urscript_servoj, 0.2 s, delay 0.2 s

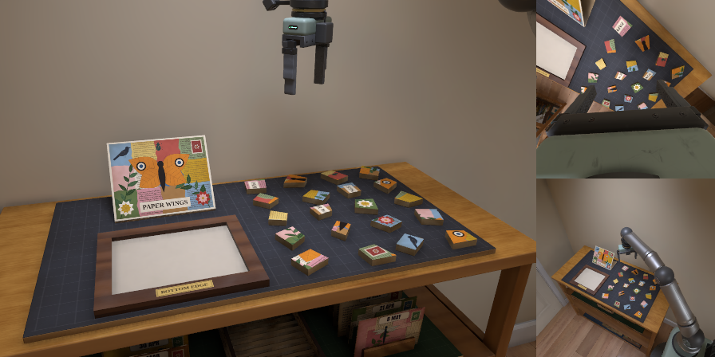R joints 21 40 -10 51 7 90 21, 606 -277 272, 0 0 -100, -76 -65 0, 110. Torso joints 471. Base. Camera 942 544 449, -28 -87 -40, -95 30 1
servoj([0.3711, 0.6912, -0.1799, 0.8949, 0.1142, 1.5650, 0.3581])
rq_move(0)
set_torso([0.471])
set_base([0.000, 0.000, 0.0000])

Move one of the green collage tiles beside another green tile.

servoj([0.3244, 0.6871, -0.1883, 0.9565, 0.1190, 1.5093, 0.4492])
rq_move(93)
set_base([0.000, 0.000, 0.0001])
